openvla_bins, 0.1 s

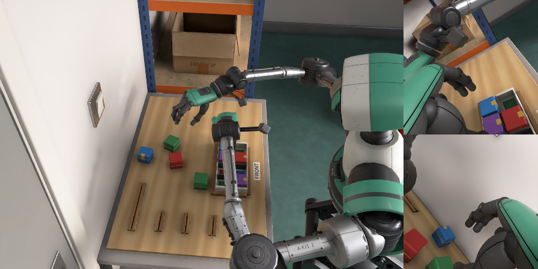R -55 -46 1299, -50 73 47, -76 -11 -64, 54, tips 15 13 125, 24 81 126, 6 81 125, -10 40 66, -22 39 60. L 95 7 1214, 10 53 84, 2 84 -54, 61, tips 14 -9 125, 24 -85 126, 7 -84 125, -10 -40 64, -21 -39 59. Base. Camera 1016, 1 -72 -70

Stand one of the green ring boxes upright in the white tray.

123 136 134 159 117 117 143 128 128 128 128 128 128 128 128 128 128 128 128 128 128 128 119 122 112 143 131 119 163 128 128 128 128 128 128 128 128 128 128 128 128 128 128 128 128 128 128
